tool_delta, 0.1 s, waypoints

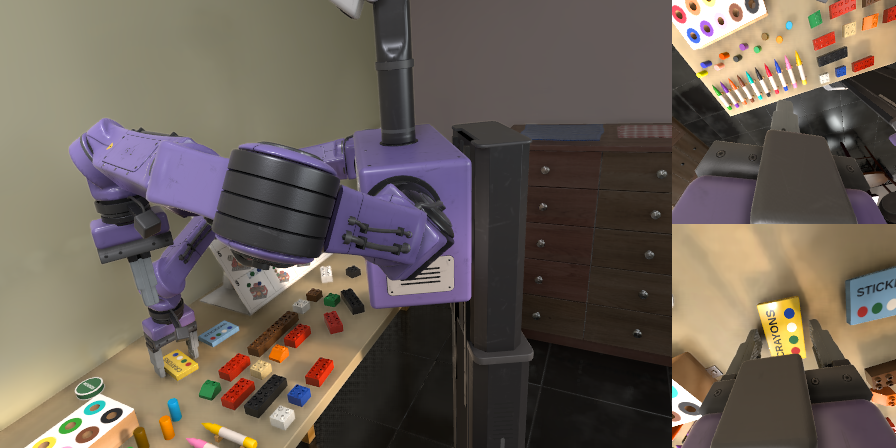R -412 608 849, -10 99 10, 69 0 72, 70. L -307 312 603, 0 100 0, 87 0 49, 0. Base. Camera 624, -4 36 93, 99 10 0

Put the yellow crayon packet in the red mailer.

R500500500500500500497 L501500500500500499501 B500500500
